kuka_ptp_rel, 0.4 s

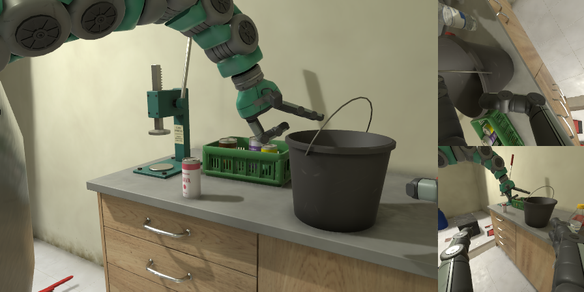R joints 44 5 21 28 38 28 -32, 492 -323 260, 52 85 -13, 85 -52 2, 126, tips 0 -75 146, 12 74 147, -12 74 147. L joints 32 8 -26 10 59 25 -28, 742 21 202, 39 -24 -89, -76 46 -46, 59, tips 0 -28 105, 12 -104 128, -12 -103 129. Camera 133 -317 348, 75 62 -20, 64 -77 -1

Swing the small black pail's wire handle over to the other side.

L: PTP_REL {A1 -0.97, A2 -0.25, A3 -0.62, A4 0.12, A5 0.79, A6 -0.23, A7 1.21}
L: GRIP(59.3)
